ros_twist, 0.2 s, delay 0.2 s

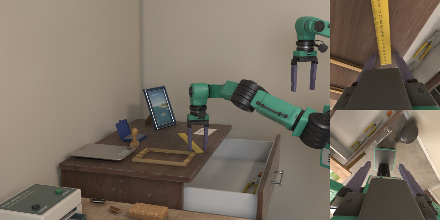R 330 22 1116, 0 0 -100, 0 -100 0, 80. L 566 336 862, 0 0 -100, -26 -96 0, 51. Camera -971 1271 1378, 87 -45 -20, -46 -89 0

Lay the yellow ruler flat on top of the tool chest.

right_twist: {linear: {x: 0.003, y: 0.000, z: -0.001}, angular: {x: 0.00, y: 0.00, z: 0.00}}
right_gripper: {position: 0.080}
left_twist: {linear: {x: -0.027, y: -0.008, z: 0.176}, angular: {x: 0.01, y: -0.02, z: 0.00}}
left_gripper: {position: 0.079}
